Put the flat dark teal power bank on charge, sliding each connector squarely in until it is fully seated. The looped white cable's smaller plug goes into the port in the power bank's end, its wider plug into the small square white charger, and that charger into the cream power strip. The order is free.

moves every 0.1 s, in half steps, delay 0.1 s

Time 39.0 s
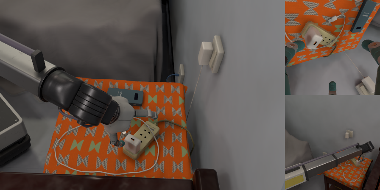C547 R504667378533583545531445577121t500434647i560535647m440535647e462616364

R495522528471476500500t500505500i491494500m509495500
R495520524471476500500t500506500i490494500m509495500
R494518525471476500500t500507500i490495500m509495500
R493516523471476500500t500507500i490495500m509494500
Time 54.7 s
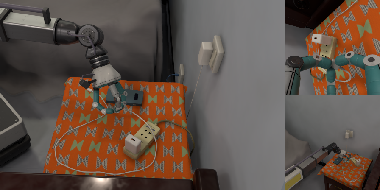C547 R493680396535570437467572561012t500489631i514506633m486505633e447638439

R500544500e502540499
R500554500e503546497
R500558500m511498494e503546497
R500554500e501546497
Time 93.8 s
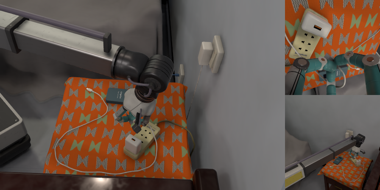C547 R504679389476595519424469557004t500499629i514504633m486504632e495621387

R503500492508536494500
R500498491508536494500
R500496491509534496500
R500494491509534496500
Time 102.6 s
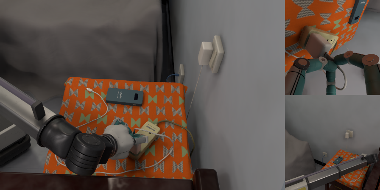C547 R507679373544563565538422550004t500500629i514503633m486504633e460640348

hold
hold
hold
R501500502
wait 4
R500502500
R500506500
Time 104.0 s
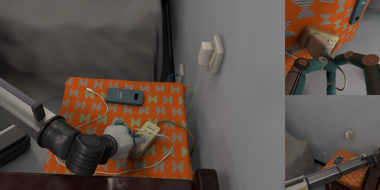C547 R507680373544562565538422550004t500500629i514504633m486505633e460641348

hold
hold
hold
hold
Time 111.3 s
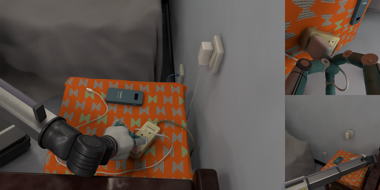C547 R507681373544562565538422550006t500505625i514501632m486502633e460643349

hold
R501506497
R501508497
hold
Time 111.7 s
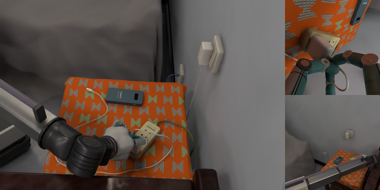C547 R507681373544562565538422549007t500505625i514501632m486503633e460643349

R500504500
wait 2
Rt500503498i478494483m522493482
Ri477494482m523492481
Ri476494481
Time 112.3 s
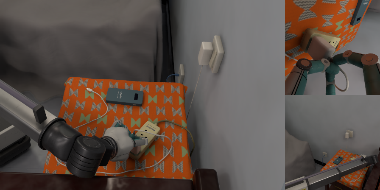C547 R507682373544562565538422549007t500505625i514501632m486503633e460644349

Rm524492480
Rt500501500
Rt500501500m523492481
hold
hold
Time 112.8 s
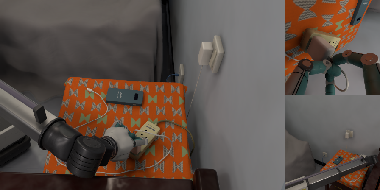C547 R507682373544562565538422549009t500508622i514500632m486502633e460644349

hold
R500506500
R500508500
R502510499
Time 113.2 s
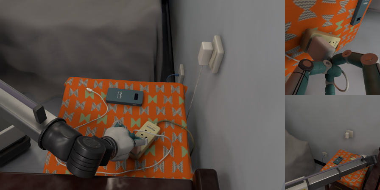C547 R507682373544562565538422549009t500509622i514500632m486502632e460644349

R502512499
R501512497
R500510500
Ri477495482
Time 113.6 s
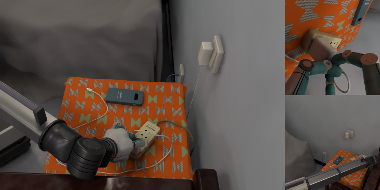C547 R507683373544562565538422549009t500509621i514500632m486502633e460645349

hold
Ri477496483
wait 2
R502502499
R502500499
R500498500
R500498500
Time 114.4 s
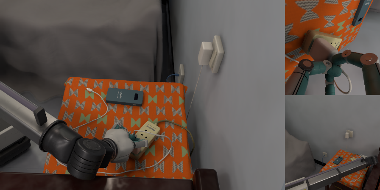C547 R507683373544562565538422549009t500509622i514499631m486502632e460645348

hold
hold
Rt500501500
hold
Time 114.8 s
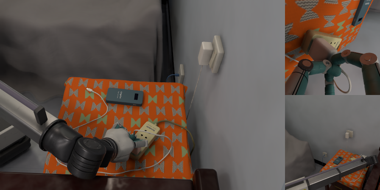C547 R507683373544562565538422549009t500508622i514498631m486501632e460645349

Ri484495488m518496487
Rt500501500i493499497m507498496
Rt500499500i500501500m500501500
Ri501501500m499501500
Rt500498501
Rt500498501i502501500m498501500
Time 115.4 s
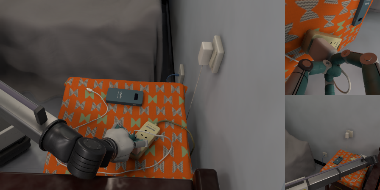C547 R507683373544562565538422550009t500508622i514498631m485501632e460645349

Rt500496501i503502500m497502500
Rt500488504i505506501m495505500
Rt500480507i506510501m494508500
Rt500481507i504510501m496508500
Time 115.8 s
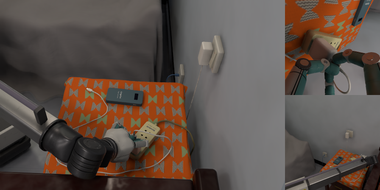C547 R507683373544562565538422550009t500502624i517500632m483503632e460645349

Rt500487505i501506500m499505500
Rt500493503i498503500m502502500
Rt500493504
Rt500494503i497500500m503499500
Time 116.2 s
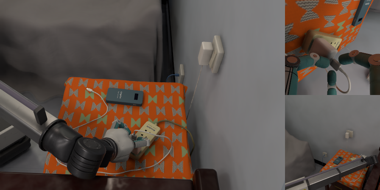C547 R507683373544563565538422550025t500484630i520510632m480510632e460645349

Rt500495503m503499500
Rt500496503
Rt500500501
Rt500501500
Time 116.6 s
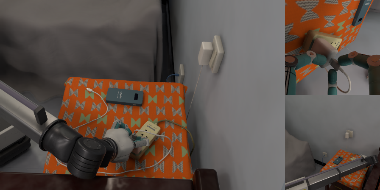C547 R507683373544563565538422550025t500478634i517510632m483510632e460645349

Rt500502499
R500496500
R500494500t500502499
R500492500
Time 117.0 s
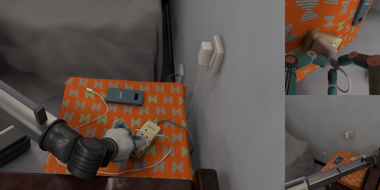C547 R507683373544562565538422550023t500480633i517510632m483509632e460645349

R500492500t500502500
R501490502
R500492500
R500492500t500499500
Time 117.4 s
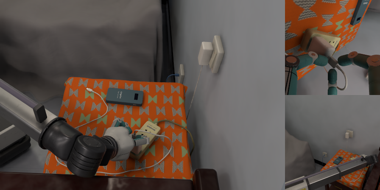C547 R507681373544562565538422550022t500482633i517510632m483509632e460643349

R500492500t500499500
R500492500
R500492500
hold
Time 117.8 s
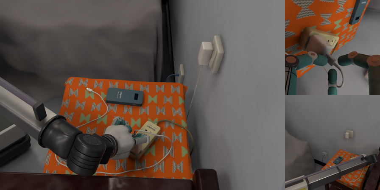C547 R507680373544563565538422550023t500481633i517510632m483509632e460641349

hold
hold
R503500503
R507500506
hold
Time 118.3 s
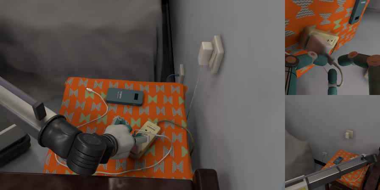C547 R507679373544562565538422550023t500481633i517510632m483509632e461641349

hold
hold
R501498502t500504500i497499500m503499500
Rt500505499i496498500m504498500
Rt500505500
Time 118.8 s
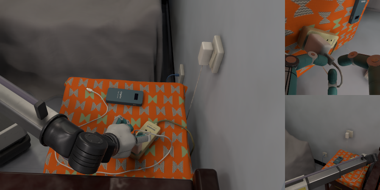C547 R508679374544562565538422550022t500482633i517510632m484509632e461641349

R500500500t500504500i496497500m504497500
Rt500504500i496497500m504497500
Rt500504500i496498500m504498500
Rt500499500i496498500m504498500
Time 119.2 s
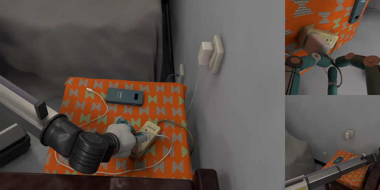C547 R508679374544562565538422550010t500488633i512507632m489506632e461641350

Ri496498500m504498500
Rt500501499i499499499m501500499
Rt500504498i497498497m504498497
Rt500506497i494497495m506497495
hold
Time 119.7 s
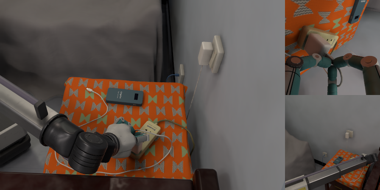C547 R508679374544562565538422550006t500489632i510505633m490505633e461641349

Rt500502499i496498497m505497496
Ri496498497
Rm505498497
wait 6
R500502500
R500506500
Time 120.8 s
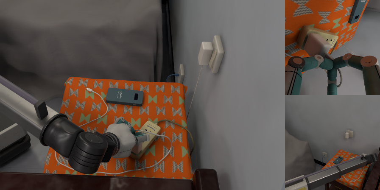C547 R508679374544562565538422550003t500493630i509505632m490505632e461641350

R500508500
R500510500i495498498
Rt500501500i495496497m506496496
Ri494495497m507495496
